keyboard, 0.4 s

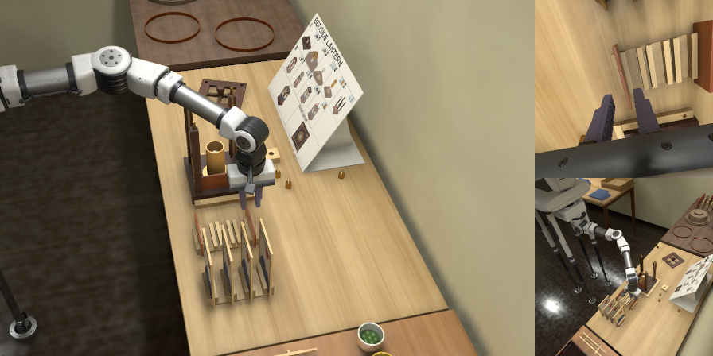R -16 1161 1095, 0 100 -1, -98 0 -22, 26. Base. Camera 1275, 2 70 71, 100 -2 0

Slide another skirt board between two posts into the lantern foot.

> f8
